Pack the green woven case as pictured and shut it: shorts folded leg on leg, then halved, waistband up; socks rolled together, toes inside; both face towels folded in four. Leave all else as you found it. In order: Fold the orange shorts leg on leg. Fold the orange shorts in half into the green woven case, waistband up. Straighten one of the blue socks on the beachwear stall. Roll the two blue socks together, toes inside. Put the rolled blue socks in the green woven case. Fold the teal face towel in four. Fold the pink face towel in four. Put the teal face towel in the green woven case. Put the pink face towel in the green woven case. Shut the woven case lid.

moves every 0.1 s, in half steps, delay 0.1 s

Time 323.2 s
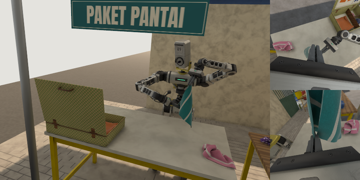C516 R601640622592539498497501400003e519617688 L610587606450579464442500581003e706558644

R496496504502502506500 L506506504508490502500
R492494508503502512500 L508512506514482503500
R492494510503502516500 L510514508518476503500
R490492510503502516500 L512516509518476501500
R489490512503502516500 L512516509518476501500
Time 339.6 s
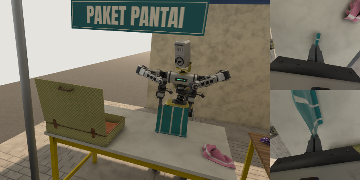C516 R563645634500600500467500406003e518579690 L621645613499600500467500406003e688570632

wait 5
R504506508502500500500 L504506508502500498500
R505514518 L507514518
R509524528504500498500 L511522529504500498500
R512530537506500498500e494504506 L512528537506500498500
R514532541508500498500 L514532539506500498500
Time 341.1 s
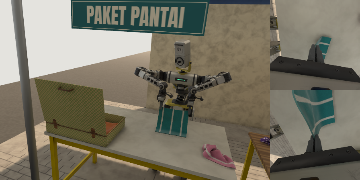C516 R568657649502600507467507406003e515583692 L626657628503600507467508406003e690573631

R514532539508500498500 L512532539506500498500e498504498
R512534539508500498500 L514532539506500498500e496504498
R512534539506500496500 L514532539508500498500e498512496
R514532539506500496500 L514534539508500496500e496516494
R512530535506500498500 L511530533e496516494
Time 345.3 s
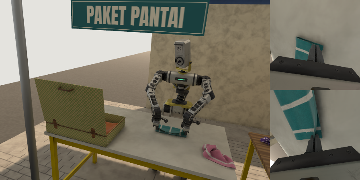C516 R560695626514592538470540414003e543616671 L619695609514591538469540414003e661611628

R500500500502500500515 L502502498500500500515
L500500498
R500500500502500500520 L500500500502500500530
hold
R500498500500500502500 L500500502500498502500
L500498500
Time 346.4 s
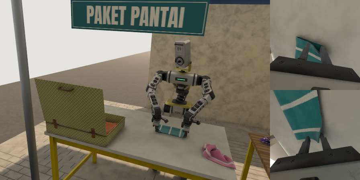C516 R560695626513591539469541414035e544616670 L619695609513591538470541414035e661611628

R497478488496500500508 L496478490496500502507
R495464482494500502500 L495464484494500502500e504468494
R493456480492500502503e486464497 L493456482492500502503e504462494
R495452484490500504500 L493450480490504504500e512460495
R496450490488500505500 L495450480488508505500e518460495
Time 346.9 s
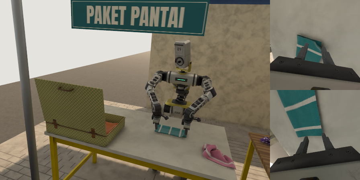C516 R558687622512593534469536412046e542612670 L618687605512593533469535412045e662606627

R500452496484500505500 L499452480486514507500
R502452498482500505500 L501452480484518509500
R506452500482500505500 L507452478481520511500
R508452502480500507503 L511452478481520511503e540452500
R510452508480500507500 L515454477484520509500e538454504
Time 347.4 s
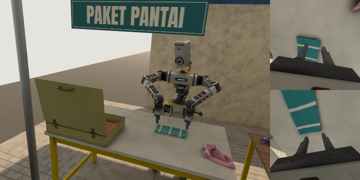C516 R559674621507598518467520408046e532599674 L618674599508598517453519414048e670594626

R511454513482500505500 L517454479484520509500
R513458513484500505500 L519458481484518509500
R513464515486500505500 L519464483488516507500
R511474513490500504500e489468516 L515474487492512506500
R508482510494500502500e494478510 L508482492494508504500
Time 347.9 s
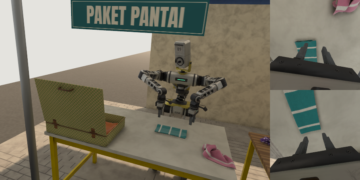C516 R563662624501600502467502406049e524589681 L623663594501600503438503421048e681584627

L504492496496504502500
R502498502
R500500500500500500500
L500500500
R500500500 L502498498500500500503
L506500490498506500500
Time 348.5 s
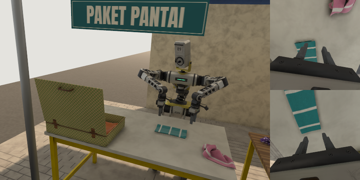C516 R563661625500600500467500406049e523586682 L624661593500600500436500423048e683583627

L511502480498514498500
L519502469496522498503
L524502459494528498505
L528504455494530498500
L528504455494530496503
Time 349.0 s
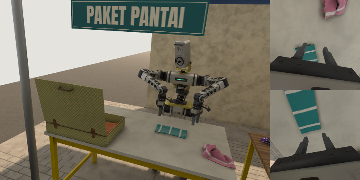C516 R563661625500600500467500406049e523586682 L627661587501600497425499433056e684584627

L528502455494530496500
L526504457494530498500
L526504455494530498500
L526502455494530498505
L526502455494530498500e498504500
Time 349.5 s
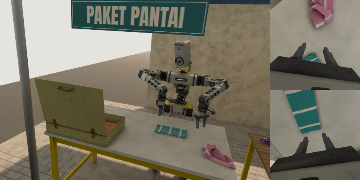C516 R563661625500600500467500406049e523586682 L635662575502600491410498457059e685588626

L526504455494530498503
L524502455494532498500
L526504457494530496500
L524502461494526498500
L520502467494522498500
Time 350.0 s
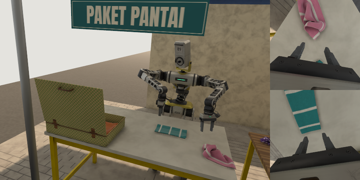C516 R563661625500600500467500406049e523586682 L642663563501599486401499484067e684591626

L515500475496518498500
L509500482498512498503
L504500490498506500500
hold
hold
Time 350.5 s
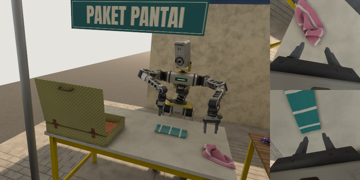C516 R563661625500600500467500406049e523586682 L645663557500599483400500499070e683593625

hold
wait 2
R502496498498500494500
R506492498497498488500
R510488496493498480500
R512484497491498476500
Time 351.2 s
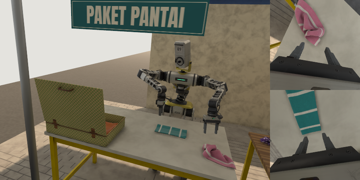C516 R564660625507600498468501405049e522586683 L645663557500598483400500499070e684593625

R512482497491498474500
R514482497493498472500
R514482495493498472500
R514480495491498472500
R514480495491498472500e481512523
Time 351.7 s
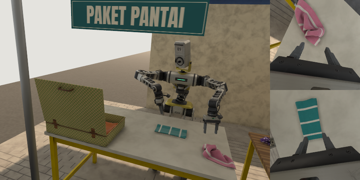C516 R568655624531595491469501405049e515591690 L645663557500598483400500499070e684593625

R514480497491498472500
R512480497491498472500
R512480497491498472500
R512478495491498472500
R514478495491498472500
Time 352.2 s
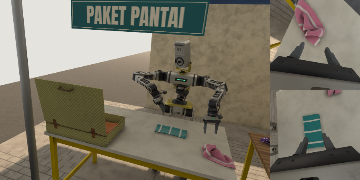C516 R571649623555582485472501404049e511596696 L645663557500598483400500499070e684594626

R514478497491498472500
R512478497491498472500
R510478496491498472500
R510478496493498474500
R510480496493498476500
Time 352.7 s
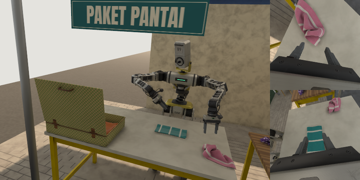C516 R575643622575563480474500404049e508603700 L645663557500598483400500499070e684594626

R510484498493498480500e498516508
R506488498495498484500e500510502
R504490498497498488500
hold
hold
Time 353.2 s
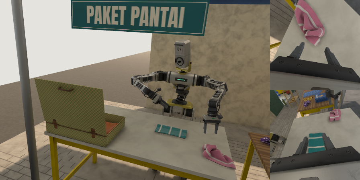C516 R577639621584550479475500403049e508608701 L645663557500598483400500499070e684593625

hold
L499508514494502500495
L499518530486504499485
L500528546478504499500
L499536556472504501490
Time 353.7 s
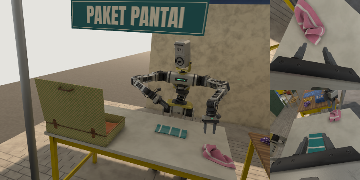C516 R577639621584550479475500403049e508608701 L645666561500597476400500500055e689592626

L496540554472506503500e553504512
L492538542472508503493e542518510
L493538524470506501500e526530505
L492536510470506501497e516536503
L490534500470506503500e510542500
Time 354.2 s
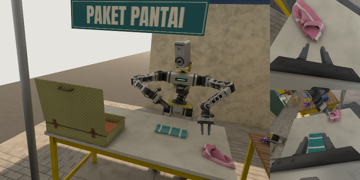C516 R577639621584550479475500403049e508608701 L644676572498587450400500506035e701593629

Re500498500 L490532494468506503496e504540500
L492532492468506503500e498536500
L490532490470506503500
L491526486474504503500
L491520486478504503497
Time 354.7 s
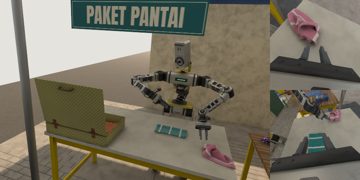C516 R577639621584550479475500403049e508608701 L642685570492570429401500511031e701604629

L493516488482504503500
L496512490486502501500
hold
hold
hold
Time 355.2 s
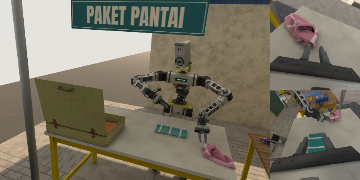C516 R577639621584550479475500403049e508608701 L640688567490560421401500513028e700611629

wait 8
L500504494
L501510486504500500500
L501518480506500500500
L499522476508500498500
L499522474
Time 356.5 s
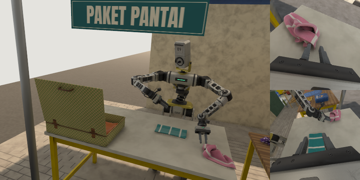C516 R577639621584550479475500403049e508608701 L640690564490562422401500513028e699611629

L497520474
L497520478
L497518482
L497512486
L498508490e490500500
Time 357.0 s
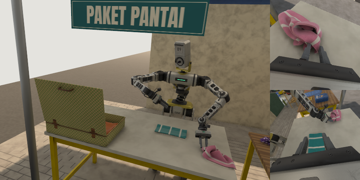C516 R577639621584550479475500403049e508608701 L640695558490564424401500513028e693615628

Le490498498
L500502498
hold
hold
L500500500500500500490
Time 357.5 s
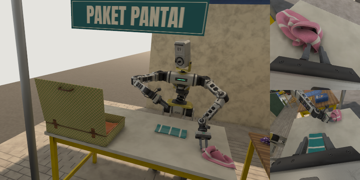C516 R577639621584550479475500403049e508608701 L639696557490564424401500513028e692615628

L500500500502500500490
L500500500502500500491
L500500500500502500491
L500500500500500502492
L502500500500500502500
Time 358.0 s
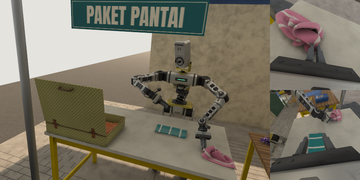C516 R577639621584550479475500403049e508608701 L639696557490564424401500513007e692615628

L500500500500500500495
hold
hold
hold
L500486504504502498500
L502470506508504494500
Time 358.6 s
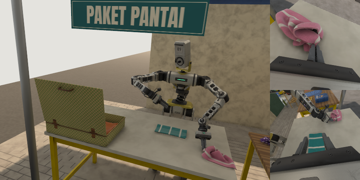C516 R577639621584550479475500403049e508608701 L639696557490564424401500513003e692615628

L504450508512506493500
L501440512516508491500e524450499
L499434512517510489500
L499434514519510489500
L499436514519510489500
